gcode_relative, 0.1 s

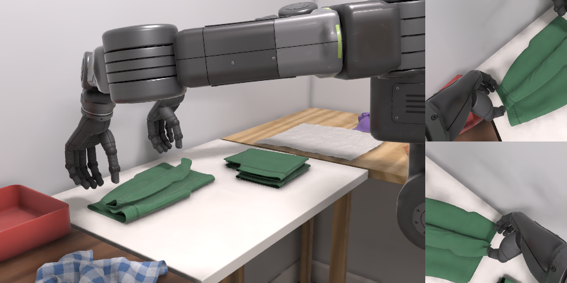R 598 -43 69, -34 4 -94, 93 -12 -34, 44, tips 15 17 124, 21 76 125, 4 76 125, -12 77 122, -27 79 109. L 570 215 69, -34 4 -94, -93 12 34, 43, tips 15 -18 125, 21 -76 125, 4 -76 126, -12 -77 122, -28 -79 109. Base. Camera -96 897 408, 50 -82 -27, -86 -52 -1

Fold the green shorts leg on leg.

T1 G91 G1 X0.9 Y-0.2 Z1.2 A-0.1 B-0.5 C0.0 S44.2
T2 G91 G1 X0.9 Y-0.6 Z1.4 A0.0 B-0.5 C0.0 S43.3
